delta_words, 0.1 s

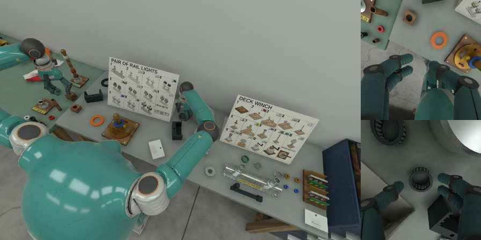R 93 915 658, 1 100 0, 62 0 -78, 56, tips 0 -38 146, 12 36 147, -12 36 147. L -511 692 600, 0 100 1, 100 0 7, 26, tips 0 22 145, 12 -21 147, -12 -21 147. Base. Camera 954, 7 83 56, 100 -9 0

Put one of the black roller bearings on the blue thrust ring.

R down 13 tipaway 0 close 8t500504500i500496500m500496500 L right 0 close 1t500500500i500500500m500500500 B500500500
